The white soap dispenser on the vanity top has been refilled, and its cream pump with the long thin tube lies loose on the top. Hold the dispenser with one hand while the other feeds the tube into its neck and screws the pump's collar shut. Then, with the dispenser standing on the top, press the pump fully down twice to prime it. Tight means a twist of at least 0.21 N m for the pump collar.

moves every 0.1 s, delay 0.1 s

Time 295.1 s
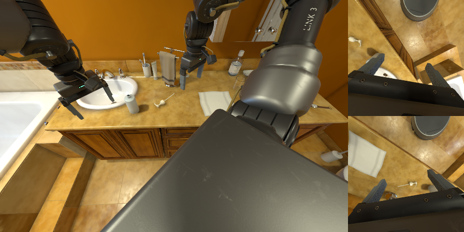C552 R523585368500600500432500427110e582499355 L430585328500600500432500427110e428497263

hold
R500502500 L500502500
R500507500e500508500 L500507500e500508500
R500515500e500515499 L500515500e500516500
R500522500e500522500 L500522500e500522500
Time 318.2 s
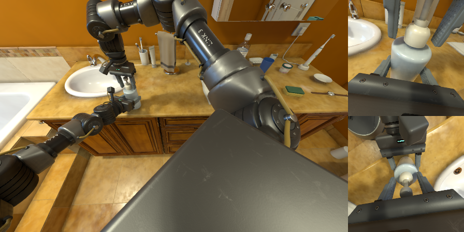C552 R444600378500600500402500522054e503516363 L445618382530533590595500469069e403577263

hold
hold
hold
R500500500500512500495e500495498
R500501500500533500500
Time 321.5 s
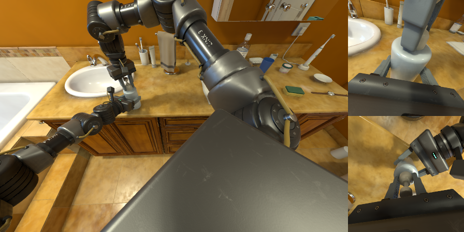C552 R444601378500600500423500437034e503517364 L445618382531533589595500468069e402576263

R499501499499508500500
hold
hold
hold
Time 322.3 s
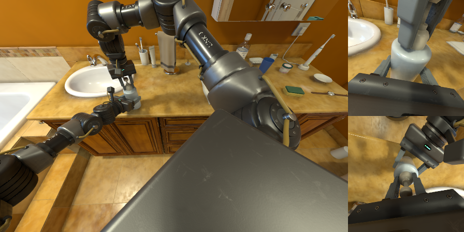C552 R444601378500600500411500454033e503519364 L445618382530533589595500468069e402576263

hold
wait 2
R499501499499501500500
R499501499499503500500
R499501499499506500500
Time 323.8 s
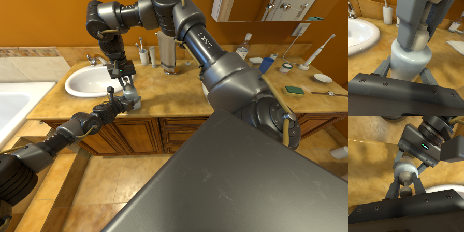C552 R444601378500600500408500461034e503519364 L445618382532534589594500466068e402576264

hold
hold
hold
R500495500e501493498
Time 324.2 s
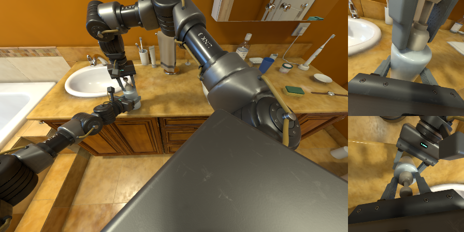C552 R444601378500600500407500463047e503520364 L445618382530534589595500469068e403576263

R500486500e501484494
R500475500e501478491
R500465500e502476489
R499464500e501477488
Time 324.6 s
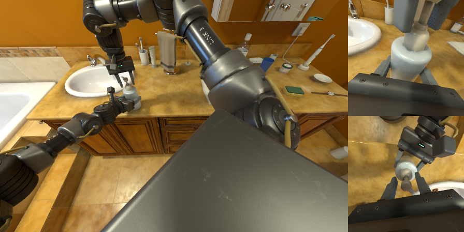C552 R444594378500600500407500463047e503514362 L445618382530534589595500469068e403576263

R499470500e499477487
R500481501e499484490
Re500492495
hold
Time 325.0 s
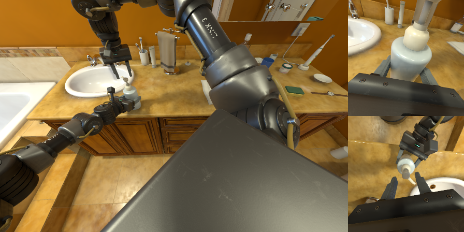C552 R444583378500600500407500463047e503506358 L445618382530534589595500469068e403576264

hold
R500500500500500500460
R500500500500500500460
R500500500500500500460
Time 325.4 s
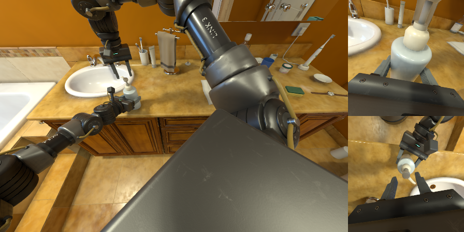C552 R444583378500600500407500463043e503505357 L445618382529534589595500469068e403576263

R500500500500500500464
hold
hold
hold
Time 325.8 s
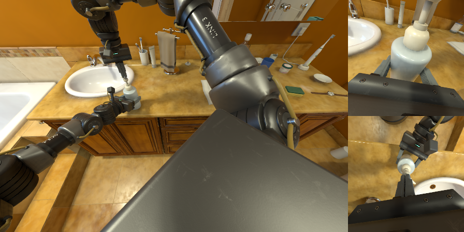C552 R444583378500600500407500463000e503505357 L445618382529534589595500469068e403576263

hold
R499503500
R500508500
R500512500
R500514501
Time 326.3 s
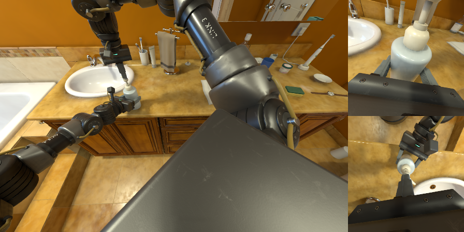C552 R444584377500600500407500463000e503506358 L445618382529534589595500469068e403576263

R500514500
R500515500
R500513501
R500510501
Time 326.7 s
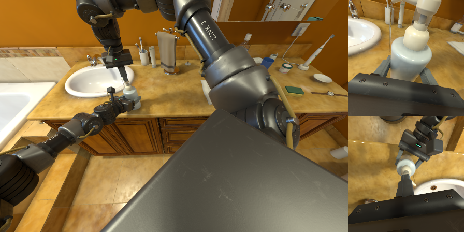C552 R444589378500600500407500463000e503509360 L445618382529534589595500469068e403577264

hold
hold
hold
hold
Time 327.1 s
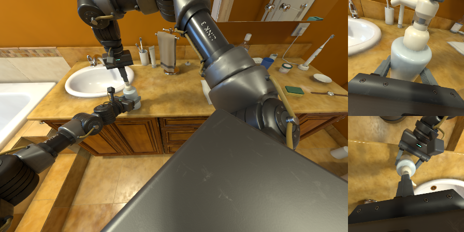C551 R444589378499600501407500463000e503509360 L445618382529534589595500469068e403577264

hold
hold
hold
hold
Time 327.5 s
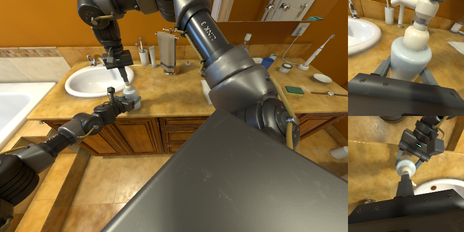C551 R444589378499600501407500463000e503509360 L445618382529534589595500469068e403577264

R500501501
R500494501
R500488500
R500487500
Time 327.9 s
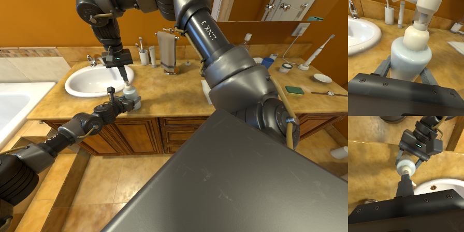C552 R444587378500600500407500463000e503508359 L445618382529534589595500469068e403576264

R499492500
R500498501
R500507501
R500514501e501505503
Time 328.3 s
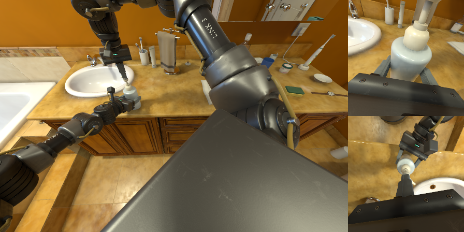C552 R444584378500600500407500463000e503506358 L445618382529534589595500469068e403576263

R500518500
R500517500
R500514500
hold
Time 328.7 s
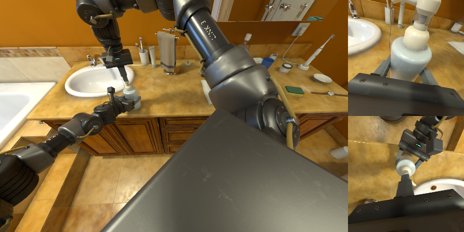C551 R444589378500600500407500464000e503508360 L445618382529534589595500469068e403577264

hold
R500501500
R500493500499500500510
R500483500499500500507
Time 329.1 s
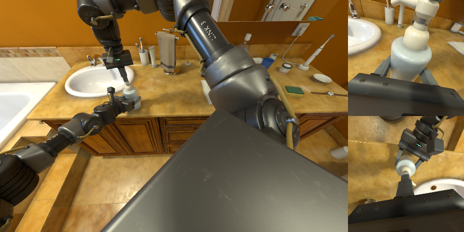C552 R444588378500600501407500463000e503508360 L445618382529534589595500469068e403576264

R500475500500500500538
R500466500
R500458500500500500540e496475481
R500457500500500500540e494472476
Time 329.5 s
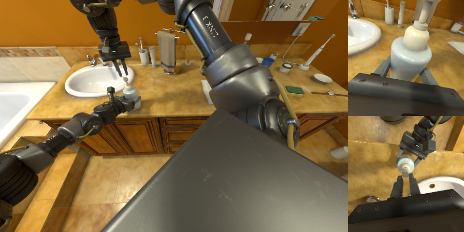C552 R444579378500600500407500464024e503503356 L445618382529534589595500469068e403576263

R500461500500500500540e492475476
R500470500500500499537e492483480
R500479501
R500490500
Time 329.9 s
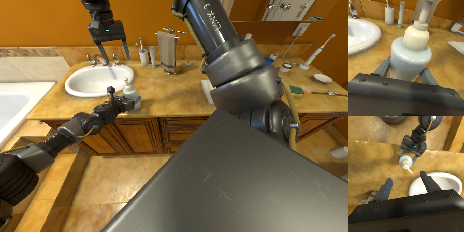C552 R444562378500600500407500464082e500493347 L445618382530534589595500469068e403576264

hold
hold
hold
L498494503
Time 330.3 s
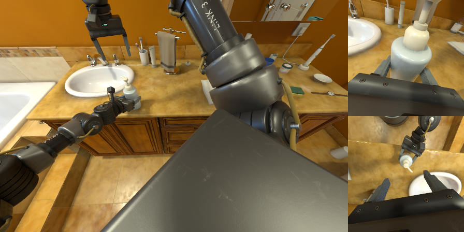C552 R444560377500600500407500463090e499492345 L445618382529534589595500469068e403576263

L494486507
L488478515500496500500
L483478521501491500500
L478488528501488500500
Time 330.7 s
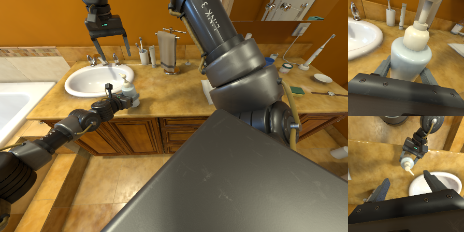C552 R444560377500600500407500463090e499492345 L443614385528534590595500470068e403573264

L475500530500487500500
L479511525500490500500
L486517516500493500500
L493516507
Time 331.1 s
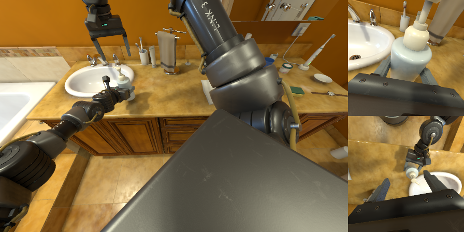C552 R444560377500600500407500463090e499492345 L434613396514534593599500486068e414573271

R500499499 L497511502501499500518
L499505500
hold
hold
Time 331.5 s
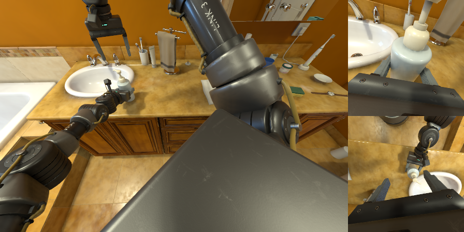C552 R444560378500600500407500463090e499492345 L432618399511533594599500488074e420577273

L500501498500500500506
L499498491
L498493482500500500507
L495485470
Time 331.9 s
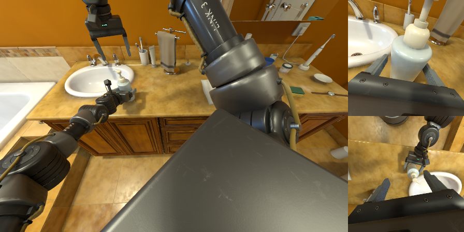C552 R444560378500600500407500463090e499492345 L432618397511533594599500488092e417577271

L494477460
L494472458e450480471
L496470462
L498475471
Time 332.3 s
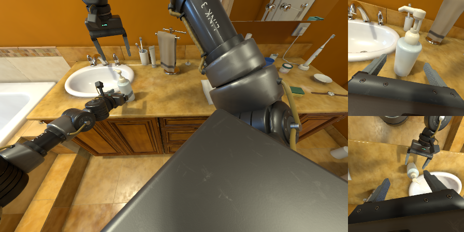C552 R444560378500600500407500463090e499492345 L430610383511533594599500489099e398572261

L499482480
L499492490
L499497497
hold
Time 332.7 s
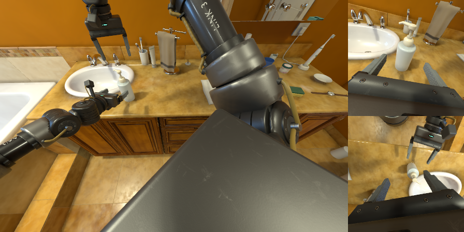C552 R444560378500600500407500463090e499492345 L429602374511533594599500489099e389567255

hold
hold
hold
hold
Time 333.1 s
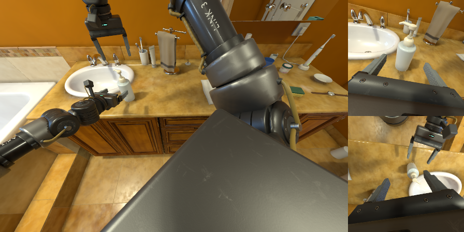C552 R444560378500600500407500463090e499492345 L429602374511534594599500488099e389566254

hold
hold
hold
hold
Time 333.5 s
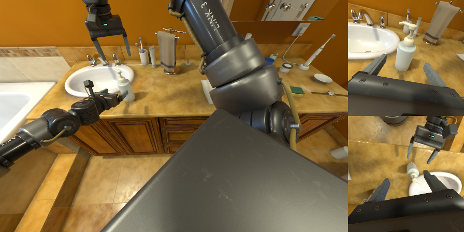C552 R444560378500600500407500463090e499492345 L429602374511534594599500488099e389566254

hold
hold
hold
hold
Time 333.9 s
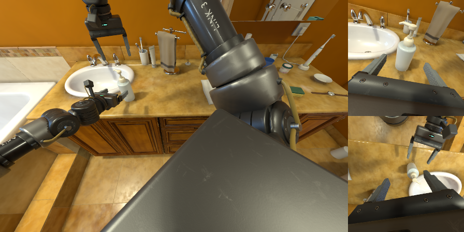C552 R444560378500600500407500463090e499492345 L429602374511534594599500488099e389566254

hold
hold
hold
hold
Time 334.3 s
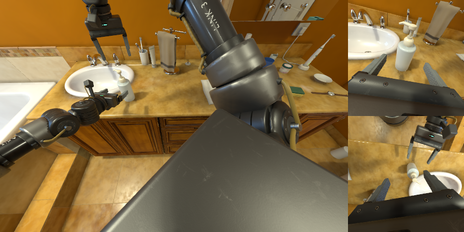C552 R444560378500600500407500463090e499492345 L429602374511534594599500488099e389566254

hold
hold
hold
hold
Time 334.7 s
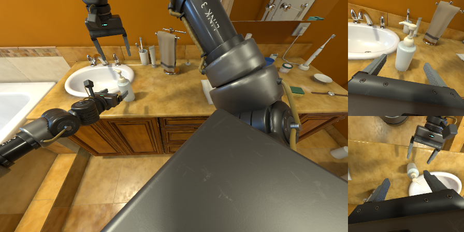C552 R444560378500600500407500463090e499492345 L429602374511534594599500488099e389566254

done
